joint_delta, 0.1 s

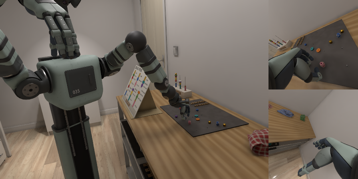R joints 158 27 53 78 75 -31 -44, 517 -222 467, 0 0 -100, 100 0 0, 81, tips 13 -10 103, 18 89 104, 3 90 105, -11 90 102. L joints 120 -11 -22 115 14 0 101, 441 405 41, 23 2 -97, 13 -99 1, 15, tips 14 -20 91, 14 -59 92, 6 -36 62, -8 -34 55. Torso joints 731. Base. Camera 886 -377 482, -70 65 -28, 70 71 -9

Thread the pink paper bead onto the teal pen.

R500499500499500500500500 L488504500485502497501497t501497500i501502500m500500500r500500499 B500500500
